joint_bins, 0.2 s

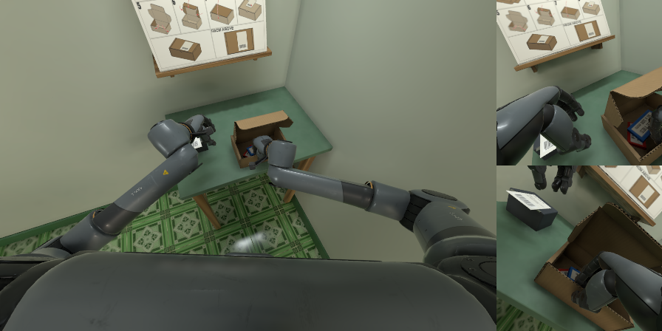R joints 34 43 -69 111 6 -57 66, 530 -27 860, 11 4 -99, 93 34 12, 1, tips 16 36 123, 24 54 124, 6 54 125, -13 42 57. L joints 6 42 -31 129 7 -68 73, 533 146 970, 22 -34 -92, -96 -25 -14, 36, tips 16 -20 124, 26 -73 125, 6 -73 124, -13 -40 67. Torso joints 706. Base. Head 2 58. Camera 119 2 1446, 53 2 -85, 3 -100 0

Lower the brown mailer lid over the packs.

128 128 128 128 128 128 128 19 128 124 128 129 132 128 128 133 128 128 128 129 128 128 128 128 128 128 128 96 128 128 128 128 128 128 128 128 128 128 128 128 128 128 128 128 128 128
